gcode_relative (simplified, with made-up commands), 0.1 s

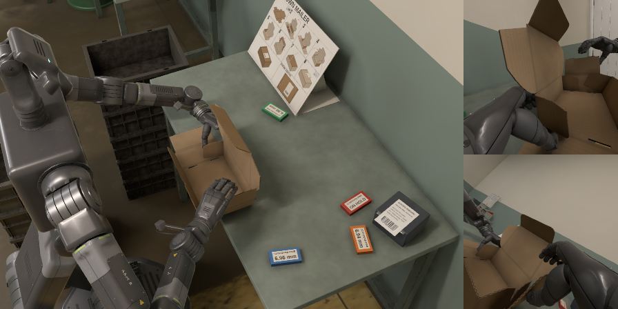R 390 -132 154, 58 48 -66, 51 41 75, 71, tips 14 3 124, 21 89 125, 4 89 126, -13 90 122, -27 90 109. L 498 139 29, -19 -70 -69, -62 63 -47, 70, tips 24 -6 122, 21 -90 125, 4 -90 125, -12 -91 122, -27 -91 108. Base. Camera 72 -1005 1415, 25 60 -76, 91 -41 -3

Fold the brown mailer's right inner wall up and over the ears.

T1 G91 G1 X0.6 Y9.0 Z1.6 A-0.4 B0.1 C0.5 S68.5
T2 G91 G1 X0.0 Y0.0 Z0.0 A0.0 B0.0 C0.0 S81.7
